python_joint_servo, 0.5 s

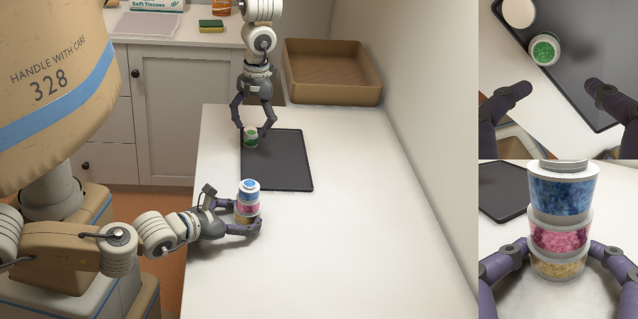R joints 2 -8 -23 78 -28 -14 79, 400 99 838, 54 78 -30, 82 -57 0, 50, tips 0 -34 145, 0 33 146. L joints 104 48 -124 111 -65 0 -48, 349 342 896, 0 0 -100, 95 -31 0, 52, tips 0 34 146, 0 -34 147. Torso joints 541. Base. Camera 555 -658 1544, -18 79 -59, 96 26 5
right.servo_j([0.031, -0.146, -0.409, 1.358, -0.490, -0.242, 1.384])
right.gripper.move(0.050)
right.move_thumb(0.000, -0.034, 0.145)
right.move_index(0.000, 0.033, 0.146)
left.servo_j([1.820, 0.844, -2.163, 1.937, -1.127, 0.003, -0.844])
left.gripper.move(0.052)
left.move_thumb(0.000, 0.034, 0.146)
left.move_index(0.000, -0.034, 0.147)
torso.move(0.541)
base.move(0.000, 0.000, 0.000)

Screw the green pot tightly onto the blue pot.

right.servo_j([0.027, -0.145, -0.408, 1.378, -0.493, -0.257, 1.392])
right.gripper.move(0.036)
right.move_thumb(0.000, 0.000, 0.133)
right.move_index(0.000, -0.016, 0.122)
left.servo_j([1.803, 0.928, -2.166, 1.918, -1.137, -0.016, -0.441])
left.gripper.move(0.051)
left.move_index(0.000, -0.034, 0.146)
torso.move(0.537)
